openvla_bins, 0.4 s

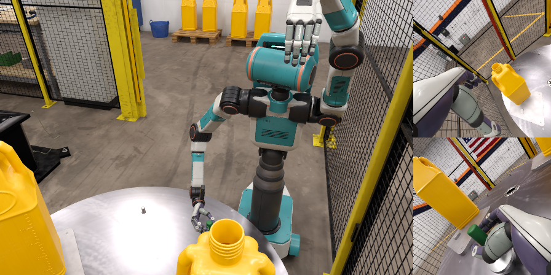R 10 418 1450, 70 50 -51, -71 39 -58, 38, tips 15 21 122, 21 75 123, 4 74 123, -12 74 120, -27 76 107. L 205 -207 744, 1 84 55, 27 -53 81, 93, tips 15 10 122, 21 -103 119, 4 -105 123, -13 -106 119, -28 -101 98. Camera 1249, -1 -84 -55

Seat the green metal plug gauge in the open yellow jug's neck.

129 129 128 128 128 128 69 128 132 128 128 126 128 128 123 128 128 123 128 128 125 128 128 128 128 128 128 128 255 128 128 128 128 128 128 128 128 128 128 128 128 128 128 128
